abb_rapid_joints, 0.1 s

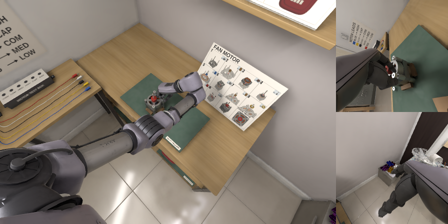R joints -3 7 135 -21 -100 67, 403 -362 247, 31 13 -94, 38 -92 0, 96, tips 15 -12 123, 26 105 124, 5 106 125, -16 106 122, -40 102 103. L joints 42 -1 37 -40 -108 95, 515 374 105, -37 4 -93, 22 -97 -13, 5, tips 15 -32 125, 22 -61 126, 5 -44 74, -11 -40 66, -27 -37 59. Torso joints 480. Base. Head 43 63. Camera 206 43 833, 33 31 -89, 68 -73 0
T_ROB_R: MoveAbsJ [-2.9,7.0,134.6,-21.3,-100.2,66.6], vmax, fine, tool0;
T_ROB_R: g_MoveTo 96.0;
T_ROB_R: Set_thumb [15.0,-12.0,123.1];
T_ROB_R: Set_index [25.9,105.4,124.4];
T_ROB_R: Set_middle [5.0,106.2,125.3];
T_ROB_R: Set_ring [-16.1,106.2,121.7];
T_ROB_R: Set_little [-39.7,102.0,103.2];
T_ROB_L: MoveAbsJ [41.9,-0.9,37.2,-40.1,-108.0,95.3], vmax, fine, tool0;
T_ROB_L: g_MoveTo 5.3;
T_ROB_L: Set_thumb [14.9,-32.1,124.8];
T_ROB_L: Set_index [21.7,-61.1,125.7];
T_ROB_L: Set_middle [5.0,-43.6,74.3];
T_ROB_L: Set_ring [-11.3,-40.0,65.6];
T_ROB_L: Set_little [-27.0,-37.4,59.0];
Set_torso [480.4];
Set_base [0.0,0.0,0.0];
Set_head [43.2,63.1];

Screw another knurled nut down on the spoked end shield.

T_ROB_R: MoveAbsJ [-3.2,7.2,134.8,-21.2,-100.2,66.7], vmax, fine, tool0;
T_ROB_L: MoveAbsJ [35.4,-2.1,47.7,-45.8,-103.9,84.2], vmax, fine, tool0;
T_ROB_L: g_MoveTo 0.0;
T_ROB_L: Set_thumb [15.9,-44.1,120.8];
T_ROB_L: Set_index [20.7,-50.1,121.7];
T_ROB_L: Set_middle [5.0,-43.6,71.3];
T_ROB_L: Set_ring [-11.3,-40.0,62.6];
T_ROB_L: Set_little [-27.0,-37.4,57.0];
